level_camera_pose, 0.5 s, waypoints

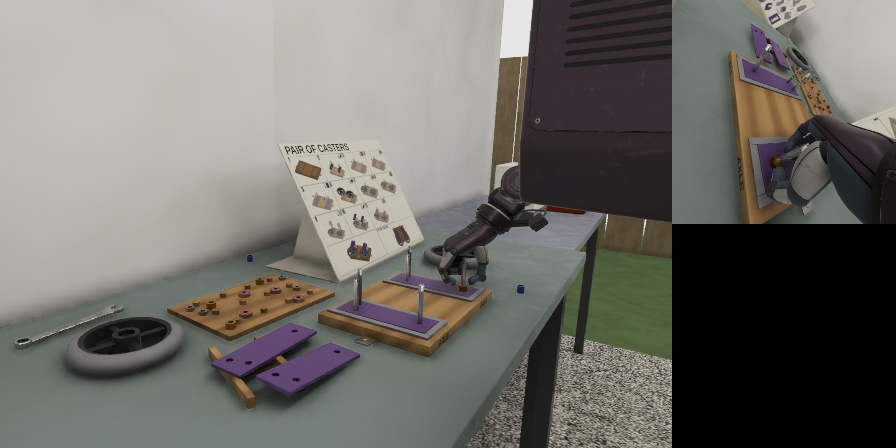R 225 276 785, -3 100 3, -99 -2 -17, 12, tips 14 22 91, 14 57 92, 5 36 62, -8 34 55, -18 33 50. Base. Camera 307, 0 21 98, 100 -1 0
R556569446497600503401498483012t500500500i500500500m500500500r500500500l500500500 B500500500

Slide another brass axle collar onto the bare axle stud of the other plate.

R556555446497600502401498483013
